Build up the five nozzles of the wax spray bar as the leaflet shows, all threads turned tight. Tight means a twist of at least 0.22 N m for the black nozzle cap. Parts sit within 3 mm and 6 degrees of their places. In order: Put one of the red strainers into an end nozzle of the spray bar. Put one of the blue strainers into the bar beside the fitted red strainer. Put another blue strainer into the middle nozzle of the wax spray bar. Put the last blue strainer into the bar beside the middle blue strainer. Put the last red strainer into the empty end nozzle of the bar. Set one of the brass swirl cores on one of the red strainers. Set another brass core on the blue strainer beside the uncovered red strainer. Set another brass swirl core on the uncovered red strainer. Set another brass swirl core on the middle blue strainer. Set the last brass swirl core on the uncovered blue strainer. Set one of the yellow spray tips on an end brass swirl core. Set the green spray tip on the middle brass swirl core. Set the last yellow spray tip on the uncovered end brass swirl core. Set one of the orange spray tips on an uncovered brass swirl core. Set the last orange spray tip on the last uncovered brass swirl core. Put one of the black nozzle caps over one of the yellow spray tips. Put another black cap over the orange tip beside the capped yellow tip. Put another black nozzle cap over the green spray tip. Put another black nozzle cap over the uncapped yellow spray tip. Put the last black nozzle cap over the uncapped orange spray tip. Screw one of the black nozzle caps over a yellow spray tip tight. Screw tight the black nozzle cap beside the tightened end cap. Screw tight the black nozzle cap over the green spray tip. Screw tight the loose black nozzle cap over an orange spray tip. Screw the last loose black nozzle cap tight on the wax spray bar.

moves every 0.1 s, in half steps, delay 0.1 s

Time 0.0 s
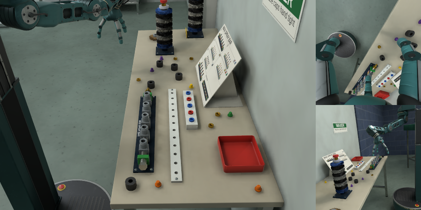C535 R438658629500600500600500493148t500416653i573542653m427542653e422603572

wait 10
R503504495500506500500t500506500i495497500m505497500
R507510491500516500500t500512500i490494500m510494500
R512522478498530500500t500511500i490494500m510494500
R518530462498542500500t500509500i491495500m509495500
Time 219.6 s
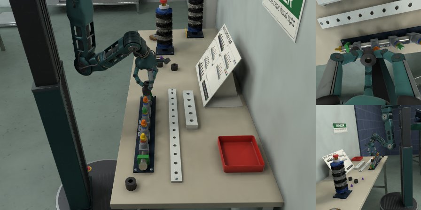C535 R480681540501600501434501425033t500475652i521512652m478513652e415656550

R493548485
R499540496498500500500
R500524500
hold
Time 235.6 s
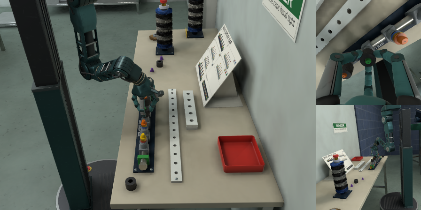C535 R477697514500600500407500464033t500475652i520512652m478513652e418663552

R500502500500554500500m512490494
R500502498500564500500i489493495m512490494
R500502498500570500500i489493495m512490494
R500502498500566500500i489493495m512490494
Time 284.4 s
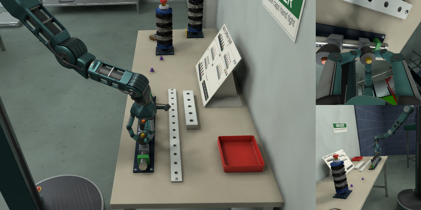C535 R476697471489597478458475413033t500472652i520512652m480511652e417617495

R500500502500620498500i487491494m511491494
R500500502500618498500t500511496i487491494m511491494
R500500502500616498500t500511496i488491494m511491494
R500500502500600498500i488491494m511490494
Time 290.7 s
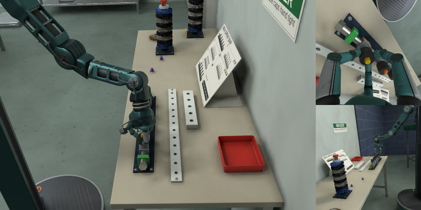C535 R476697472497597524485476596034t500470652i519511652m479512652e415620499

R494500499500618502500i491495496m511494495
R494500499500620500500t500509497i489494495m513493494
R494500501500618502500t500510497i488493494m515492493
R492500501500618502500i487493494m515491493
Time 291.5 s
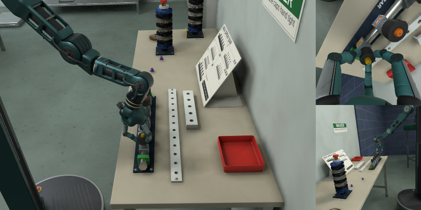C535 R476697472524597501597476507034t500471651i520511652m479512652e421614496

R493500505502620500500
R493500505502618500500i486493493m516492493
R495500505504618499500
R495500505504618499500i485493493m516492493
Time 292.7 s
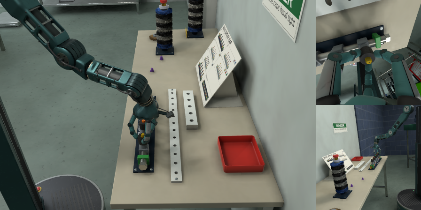C535 R476697471480597484426475438034t500471652i520512652m480512652e416619496

R500500502500616498500i485493493m515494493
R500500502500600498500i486493494m515494493
R500500502500578498500i486494494m515494493
R500500502498546498500i486494494m515494493
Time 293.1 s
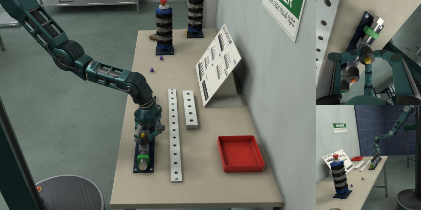C535 R475697472475597502403475504033t500470652i519511652m480512652e414621497

Ri486494494m515494493
Rt500508497i488495495m513495494
Rt500507498i491496496m511497495
R502500502500500500500t500505499i492497497m509497497
R500500502500504500500t500502499i497499499m503499499
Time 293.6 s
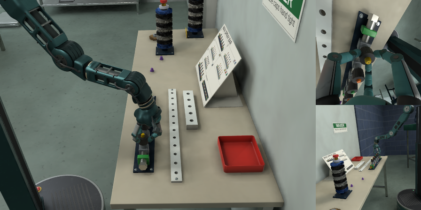C535 R475697472476597504405476518034t500470652i520511652m480512652e413621498

R500500502500508500500t500499500i501500500m500500501
R500500502t500499500m499500500
R500500502500498500500t500498500i501501500m499501500
R500500502500476500500t500498500i501501500m498501500
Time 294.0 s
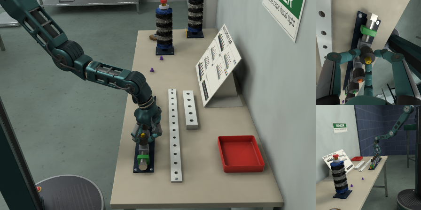C535 R475697472476597505405476521037t500469652i521512653m478512653e413621498

R500498502500452500500t500498500m498501500
R500496502500422500500
R500494502500398500500t500501500i500500499
R500494502500384500500t500503500i500500499
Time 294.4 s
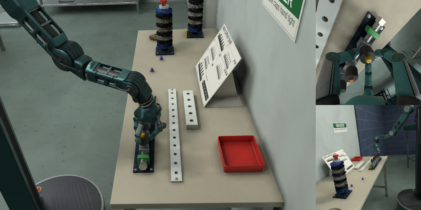C535 R475697472476597495405476482041t500467652i523513653m477513653e413621498

R500496500502382500500t500504500
R500496500502380500500
R500498502500380500500t500501500i498499499
R496500503500380500500i498499499
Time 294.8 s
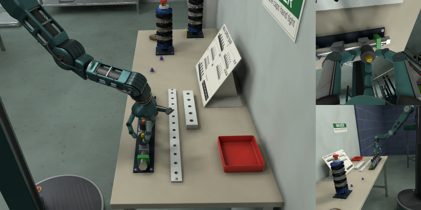C535 R475696472488597479450476417040t500470652i524514652m477514653e415619496

R496502503500380500500
R498502500500380500500i497498499
R498504500500380502500
R498504500500382502500
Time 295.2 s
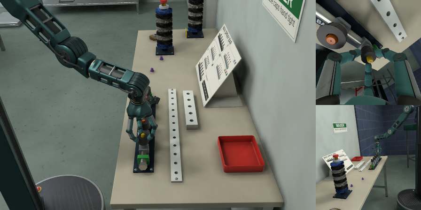C535 R475697472508597476529475408040t500470652i524514652m476514653e418616495

R496504501500382500500i496498499
R498502498500380500500
R498500498500380500500
R498498498500380502500
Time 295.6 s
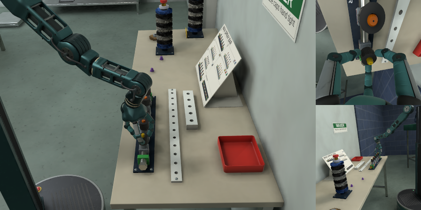C535 R476697472523597490588475460039t500470652i523513652m476514653e421614495

R500496498500380500500
R500496500500382500500m501500499
R500494500498382500500
R502494500498380500500
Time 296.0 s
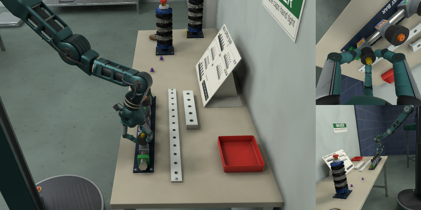C535 R475697472522597510589475539039t500470652i522513652m476514653e421614496

R502496500500380500500i498499500m502499499
R502500500500380500500i499499500
R502500500500380500500i501501501
R502502500500380498500
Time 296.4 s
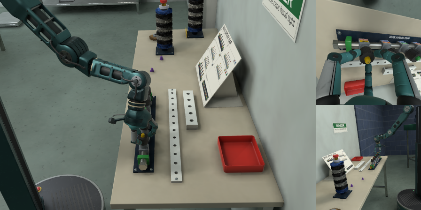C535 R476696472507597524529476592038t500470652i521512652m476514652e418618498

R502502500500380498500m502499500
R502506502500382500500i501501500
R502506502500384500500
R502504502500400498500t500501499m501500500
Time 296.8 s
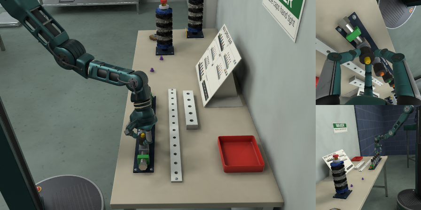C535 R476697472487597521451475583038t500469652i522513652m477513652e415620499

R500502502500422498500t500502499m499500500
R500500500500456498500
R498500500500482500500
hold
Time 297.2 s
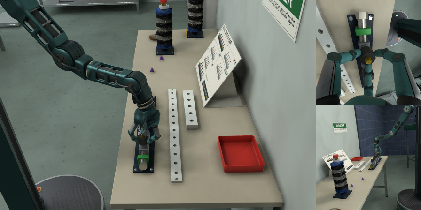C535 R476697472480597513418476552038t500470652i523513652m477513652e414621498

hold
R500500500500506500500t500498501i498499501m501499501
R500500502500508500500i496498500m503498500
R500500502500506500500m504498500
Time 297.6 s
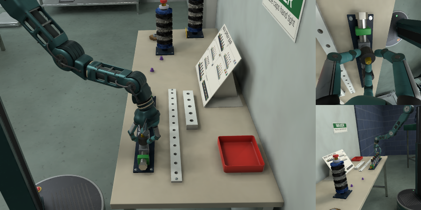C535 R476697472480597513419476554038t500469652i522513653m477513652e414621498

Ri499500500m504497500
R500500500t500501500i498499499m501499500
R500500500500504500500t500508498i490494496m509495496
R500500500500520500500t500513496i483490492m515491492
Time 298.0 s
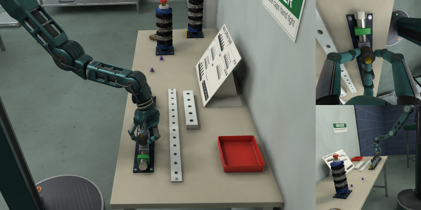C535 R476697472480597514420476555036t500469652i521512653m479512653e414621498

R500500498500542500500t500510496i486492493m513493493
R498500498500570500500t500511496i484491492m515492493
R498500498500590500500
R498500498500588500500
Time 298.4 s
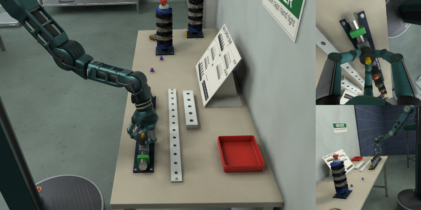C535 R476697472487597520444476580033t500471652i520511652m480511652e414621499

R498498498500572502500
R498498498500556502500
R498500498500544500500t500511496i484491492m516491492
R496500499500540500500t500513495i481490490m518490490
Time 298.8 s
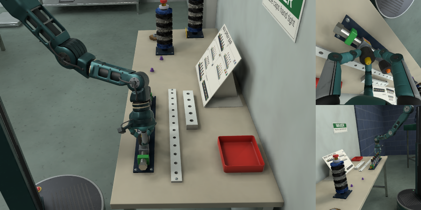C535 R476697472497597524488476596033t500471652i520511652m480512652e416619499

R496498499500540500500t500515495i479489489m520489489
R496500499500540502500t500515494i478488488m521488488
R496500499500538502500i479488488
R496498499500538502500
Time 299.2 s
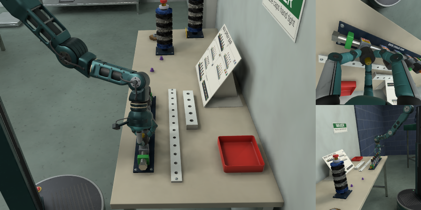C535 R476698472504597524515476596032t500472652i519511652m480512652e417619498

R496498499500538500500
R496498499502530500500
R496498499502520500500
R496498499502516502500
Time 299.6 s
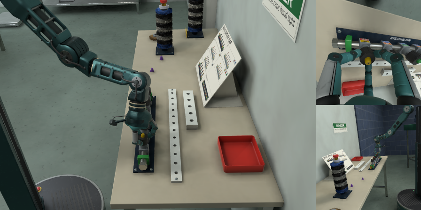C535 R476698472509597522536476590032t500472652i519511652m480512652e418618498

R494498499500514502500i478489488
R494498499500514500500i478489488
R494500499500514500500i478489488
R498498500500498500500i478489488
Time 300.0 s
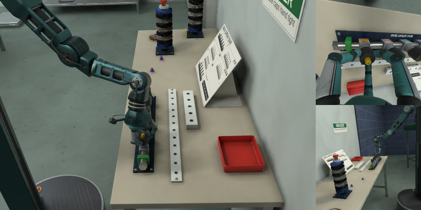C535 R476698472511597521544476587032t500472652i519511652m480512652e418617498

Ri478489488
Ri478489488
Ri478489488
Ri478490488
Rt500511496i484492492m515492492
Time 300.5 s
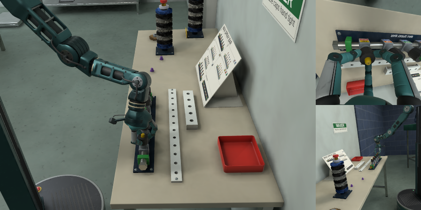C535 R476698472511597521543477587032t500472652i519511652m480512652e418617498

Rt500503499i495498498m505497498
Rt500499500i501500500m499500500
Rt500499500i501501500
Rt500498500i501501500m499501500
Rt500498500i502501500m499501500
Rt500495500i506503500m495503500
R500500500t500496500i507504500m493504499
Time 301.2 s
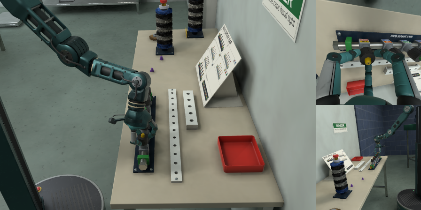C535 R476697472511597521543477587038t500469652i522513652m477513653e418617498

Rt500499501m495503500
hold
R500496500500496500500
R500484500500484500500
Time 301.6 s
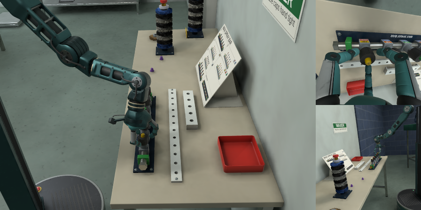C535 R476697472511597521543476587050t500466653i528516653m471517652e418617498

R500470502500468500500
R502450510500446500500
R502440522500424500500
R502454548498404500500
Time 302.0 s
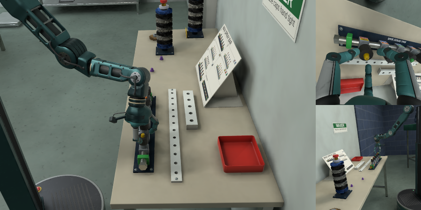C535 R476691473506597523523476594050t500467653i529516653m471517653e416620499

R502478571498390500500
R500498583498386500500
R501514579498390500500
R500534557498402500500
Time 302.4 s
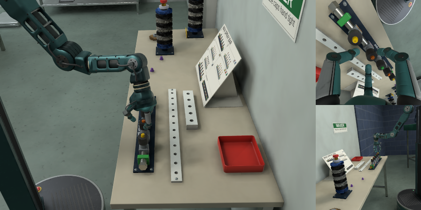C535 R476685485489597520454478586050t500467653i529516653m471517653e410626506

R501548530500418498500
R500546510502442498500
R500534502502462498500
R500516500500482500500
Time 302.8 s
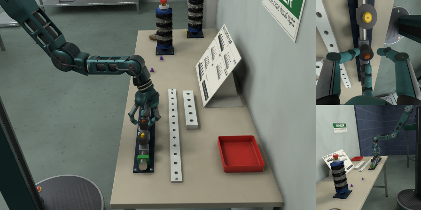C535 R476694493481598510414478546050t500467653i529516653m471517653e408628510

R498506500500494500500
hold
hold
R502500498500504500500t500504500i497498500m503498500
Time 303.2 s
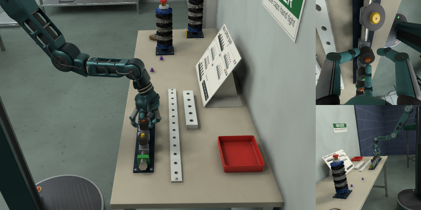C535 R476696493480598508410478538050t500467653i529516653m471517653e407628510

R504500497500508500500t500506500i496497500m505497500
R504500497t500506500
Rt500506500i496497500m505497500
Rt500500499i496497500m505497500
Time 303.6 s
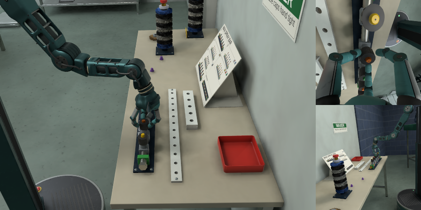C535 R476696493481598509411479541041t500471653i525515653m475515653e408628509

Rt500499499i496497500m505497500
Ri495497500m501500499
R498500500500504500500t500502500i499499500m502499499
R498500498500522500500t500507498i494497497m508496497
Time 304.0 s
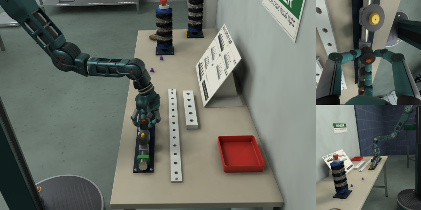C535 R476696493481598509411479541037t500471653i521512653m478513653e408628509

R498500500500548500500t500510497i490494495m513492495
R498500498500578500500
R498500498500600500500t500509497
R498500498500614502500m511493495
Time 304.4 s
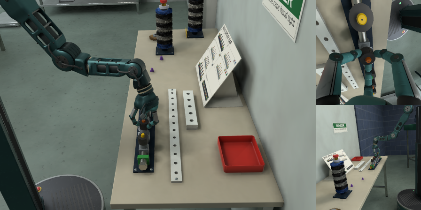C535 R476696493484598515428479566034t500472652i520512652m479512653e408628510

R498500498500618502500i490494495m512492494
R496500499500618500500i491495496m511493495
R496500499498618500500t500510497i490494495m513492494
R496500501500618502500t500511496i488493494m515491493
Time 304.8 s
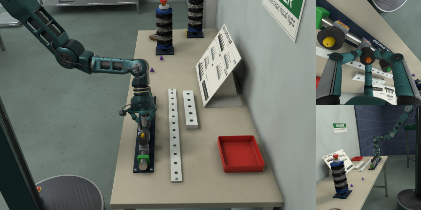C535 R476696493500598522499478598033t500473652i520512652m478512653e412625510

R496500501500618502500t500512495i486492493m516490492
R496500501500618502500m516490492
R496500501502618500500t500511496m516490492
R496500501502618500500m516490492
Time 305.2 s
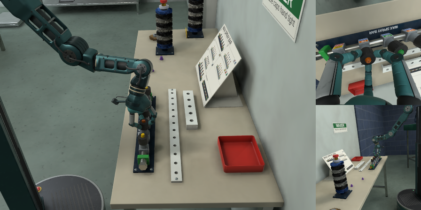C535 R476696493516598514572479566033t500474652i520512652m479512653e417622509

R496500501502618500500
R496500501502618502500
R498500500502620500500
R498500500502620500500
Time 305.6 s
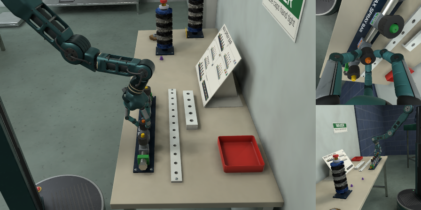C535 R477696493522598498597478492033t500474652i520512652m479512652e419619507

R498500500502618500500
R498500500502620500500
R498500500502620498500
R498500500502620498500
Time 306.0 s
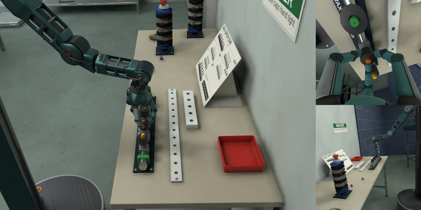C535 R477696493512598482559478422033t500473652i520512652m479512652e418620505

R498500500502620498500
R498500500500620498500
R498500500500618498500
R500500500500618498500
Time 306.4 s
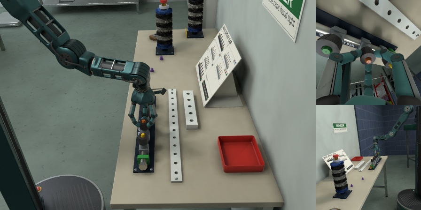C535 R477696493495598478482478404033t500473652i520512652m480512652e413623506

R500500500500620498500
R498500498500620498500m514491493
R498500498500616498500
R500500500500600498500
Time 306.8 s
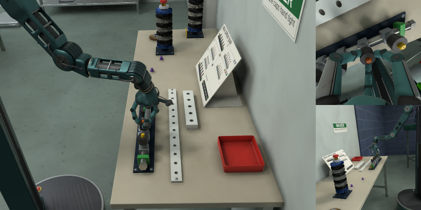C535 R476696493481597489417478449033t500472652i520512652m479512652e409626507

R500500500498576498500
R500500500498544498500
R500500500498518498500m514490493
Rm514490493
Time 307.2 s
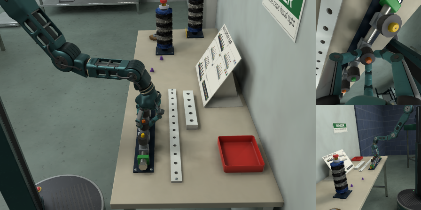C535 R476696493478598500402478500033t500472652i520511652m479512652e408628508

Rt500512495m514490493
Rt500509497i490494495m511492495
R500498500500502500500t500503499i496498499m504497499
R500500500500506500500t500499500i501500500m499500500
R500500500500506500500t500499500
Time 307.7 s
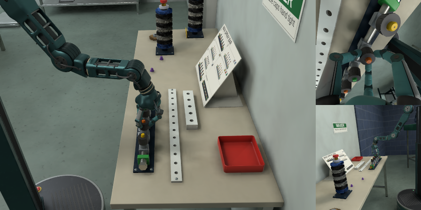C535 R476696493478598500402478502034t500472652i520512652m479512653e408628509

R500500502500500500500t500498500i502501500m499501500
R500500502500478500500t500498500i502501500m498501500
R500498502500452500500t500497500i503502500m497502500
R498496500500420500500
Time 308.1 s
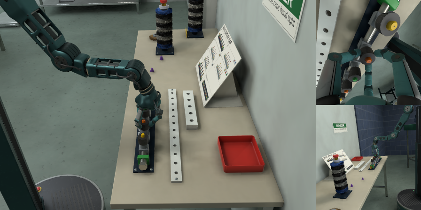C535 R476696493478598500402478500038t500470652i522513652m477513653e408628509

R498494502500398500500
R500494502500386500500t500501500i503501500m498501500
R500496500500382500500
R500496500502380500500
